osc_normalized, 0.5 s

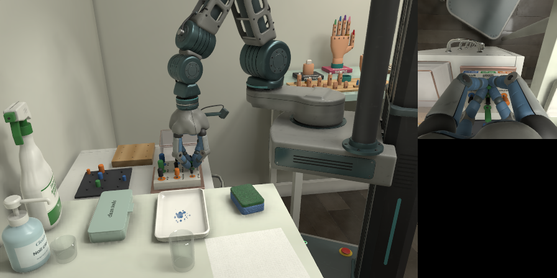R 372 207 58, 0 0 -100, 27 96 0, 9, tips 0 -10 155, 15 0 157, 0 18 157, -12 0 156. Base. Camera -19 951 485, 38 -84 -40, -92 -39 -4

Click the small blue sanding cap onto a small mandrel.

[0.249, 0.122, 0.238, 0.003, -0.002, -0.041, 0.74, 0.000, -0.048, 0.015, 0.007, 0.000, 0.008, 0.000, 0.003, 0.008, -0.038, 0.000, 0.019, 0.000, 0.000, 0.000]
